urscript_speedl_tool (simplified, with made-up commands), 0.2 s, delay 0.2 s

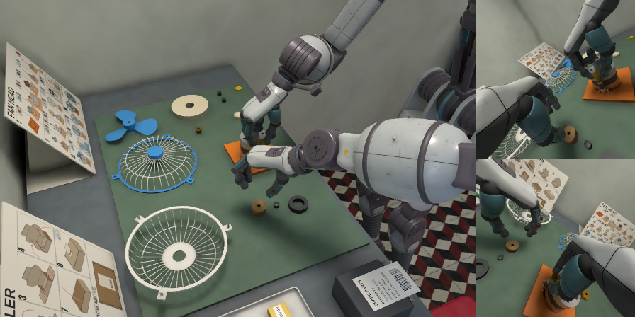R 47 737 867, 2 100 -2, -95 1 -32, 6, tips 21 39 153, 24 75 154, 9 54 85. L 37 741 701, -19 98 9, 89 21 -41, 44, tips 21 -26 153, 34 -90 154, 9 -90 154. Base. Camera 844, -1 68 73, 100 2 0

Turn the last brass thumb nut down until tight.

right: speedl(in_tool([0.000, 0.000, 0.000, -0.01, -0.02, -0.07]), a=5)
right: rq_move(243)
right: set_thumb([-0.005, -0.045, 0.010])
right: set_index([-0.008, 0.046, 0.011])
right: set_middle([0.000, 0.000, 0.008])
left: speedl(in_tool([0.000, 0.000, 0.000, 0.00, 0.00, 0.00]), a=5)
left: rq_move(161)
left: set_thumb([0.000, 0.000, 0.000])
left: set_index([0.000, 0.000, 0.000])
left: set_middle([0.000, 0.000, 0.000])
set_base([0.000, 0.000, 0.00])
